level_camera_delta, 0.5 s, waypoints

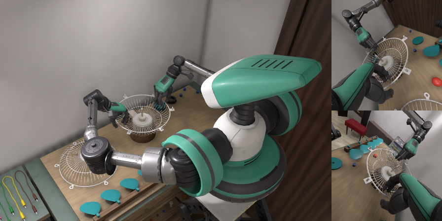R 27 994 1179, 0 100 -1, -76 0 -64, 26, tips 15 26 124, 23 67 125, 6 68 125, -10 40 66, -22 39 60. L -176 993 1012, 0 100 0, -76 0 -65, 26, tips 15 -26 124, 24 -67 125, 6 -67 125, -10 -40 66, -21 -39 59. Base. Camera 1159, 2 67 75, 100 -4 0

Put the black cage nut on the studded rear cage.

R500481500500500500501t500500500i500500500m500500500r500500500l500500500 L500481500500500500501t500500500i500500500m500500500r500500500l500500500 B500500500
